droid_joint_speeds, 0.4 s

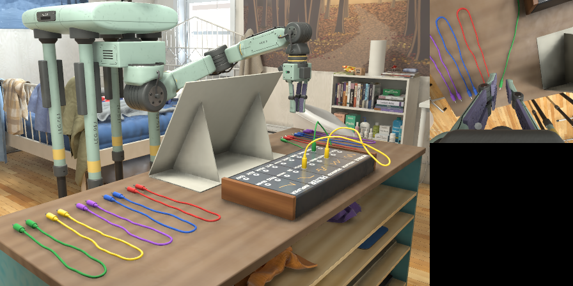R joints -90 105 75 93 -107 -103 9, 612 335 134, 2 0 -100, -28 -96 0, 18. Torso joints 601. Base. Camera 1338 -927 368, -64 73 -24, 76 65 0

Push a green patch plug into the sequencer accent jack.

[-0.17, -0.14, 0.16, 0.26, 0.14, 0.16, 0.29, 0.85, 0.003, 0.000, 0.000, 0.000]
